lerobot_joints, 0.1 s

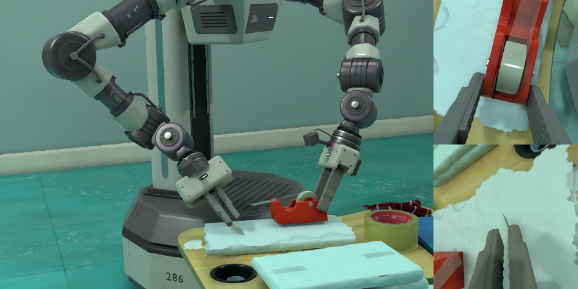R joints -53 46 -24 117 46 -22 -104, 227 -400 314, 73 -23 -64, -61 -65 -46, 8. L joints 72 -23 -127 57 -33 18 -148, 352 -258 319, -27 -39 -88, -55 81 -19, 46. Torso joints 325. Camera 750 -1518 737, -44 87 -21, 90 44 -3
{"right_j1.pos": -53.3, "right_j2.pos": 45.9, "right_j3.pos": -23.6, "right_j4.pos": 117.4, "right_j5.pos": 45.5, "right_j6.pos": -21.6, "right_j7.pos": -103.7, "right_grip.pos": 8, "left_j1.pos": 72.2, "left_j2.pos": -23.4, "left_j3.pos": -126.8, "left_j4.pos": 57.5, "left_j5.pos": -33.3, "left_j6.pos": 17.9, "left_j7.pos": -148.0, "left_grip.pos": 45, "t1.pos": 324.9}

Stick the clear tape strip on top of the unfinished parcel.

{"right_j1.pos": -52.4, "right_j2.pos": 45.2, "right_j3.pos": -23.8, "right_j4.pos": 118.2, "right_j5.pos": 45.7, "right_j6.pos": -24.3, "right_j7.pos": -106.6, "right_grip.pos": 13, "left_j1.pos": 72.2, "left_j2.pos": -23.4, "left_j3.pos": -126.8, "left_j4.pos": 57.6, "left_j5.pos": -33.3, "left_j6.pos": 17.7, "left_j7.pos": -148.0, "left_grip.pos": 29, "t1.pos": 324.9}
